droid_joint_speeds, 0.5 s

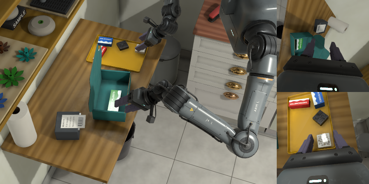R joints 60 61 -122 121 13 -72 -68, 395 -312 51, 62 -27 -74, -40 -92 0, 66. L joints 22 47 -17 121 -62 -43 11, 551 230 273, 72 -25 -64, 67 0 75, 51. Torso joints 603. Base. Camera 652 1197 1620, -10 -60 -79, -99 15 1

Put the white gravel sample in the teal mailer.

[-0.01, -0.08, -0.07, -0.11, 0.09, 0.04, 0.00, 0.33, 0.00, 0.00, 0.00, 0.00, 0.00, 0.00, 0.00, 0.46, 0.000, 0.000, 0.000, 0.000]
